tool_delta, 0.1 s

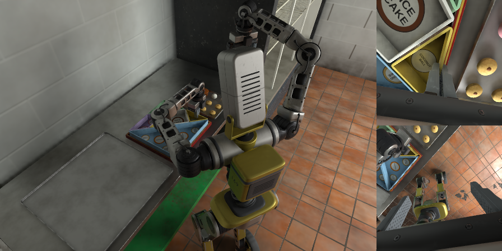R 225 599 1032, 0 100 0, 91 0 41, 110. L 34 992 1085, 0 100 0, 56 0 83, 3. Base. Camera 1031, -1 70 71, 100 1 0

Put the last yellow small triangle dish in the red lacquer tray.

L500500501500500500519 B500500500
